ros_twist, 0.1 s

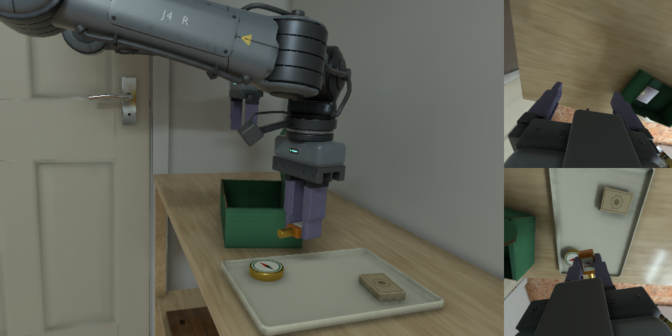R 362 -299 90, 0 0 -100, 22 -98 0, 25. L 454 212 170, 0 0 -100, 0 -100 0, 94. Camera 81 -801 283, 36 91 -20, 93 -36 5

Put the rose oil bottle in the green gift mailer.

right_twist: {linear: {x: -0.220, y: 0.035, z: 0.059}, angular: {x: 0.00, y: 0.03, z: 0.80}}
right_gripper: {position: 0.019}
left_twist: {linear: {x: 0.000, y: 0.000, z: 0.000}, angular: {x: 0.00, y: 0.00, z: 0.00}}
left_gripper: {position: 0.094}
